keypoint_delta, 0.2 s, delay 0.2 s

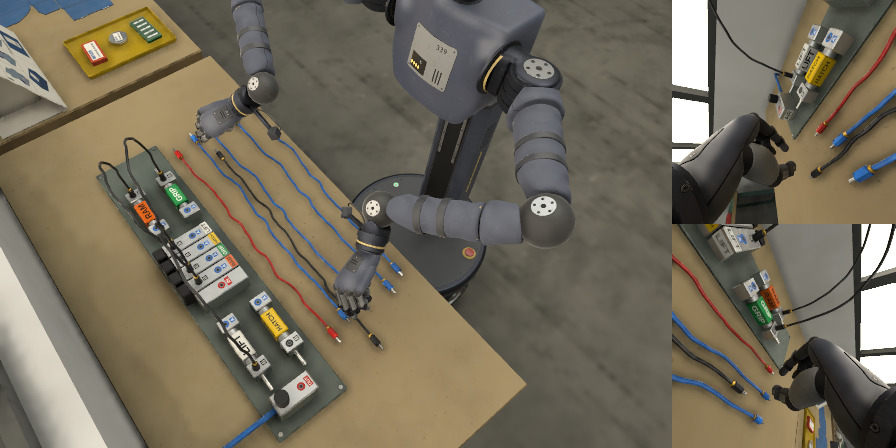R -301 1056 922, -38 85 36, -79 -9 -61, 8, tips 15 31 125, 15 63 126, 6 44 74, -10 40 66, -22 39 60. L 66 1057 450, 26 85 -46, 77 10 63, 8, tips 15 -31 124, 15 -63 125, 6 -43 75, -10 -41 66, -21 -39 59. Base. Camera 1155, 1 85 53, 100 -2 0

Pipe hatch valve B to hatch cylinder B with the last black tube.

R517528493479477522489481524t500500500i500500500m500500500r500500499l501500499 L524527483519478477515483482t500500501i500500500m500500501l500500500 B500500500
